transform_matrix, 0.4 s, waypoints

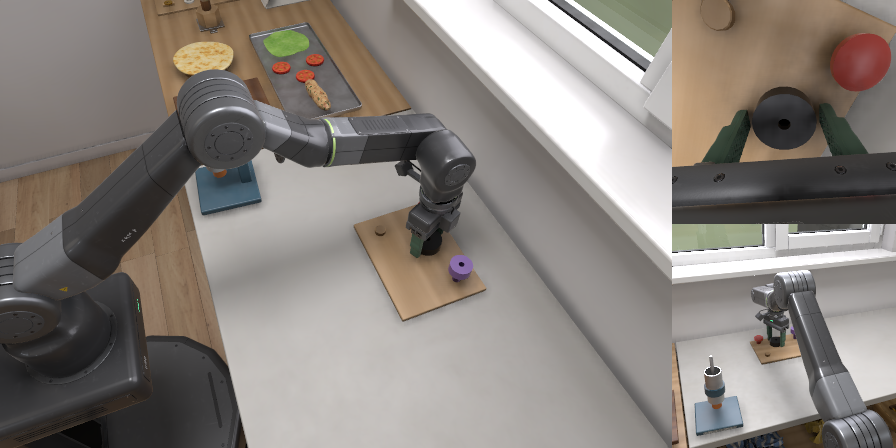R 767 -59 26, 0 0 -100, 90 43 0, 67. Base. Camera 413 -505 792, 20 57 -79, 93 -36 -2
matrix: -0.431 0.902 -0.003 0.767 0.902 0.431 0.000 -0.059 0.001 -0.003 -1.000 0.026; gripper: 0.067
base: 0.000 0.000 0.000

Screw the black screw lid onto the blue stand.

matrix: -0.454 0.891 0.003 0.767 0.891 0.454 0.004 -0.059 0.002 0.005 -1.000 0.037; gripper: 0.045
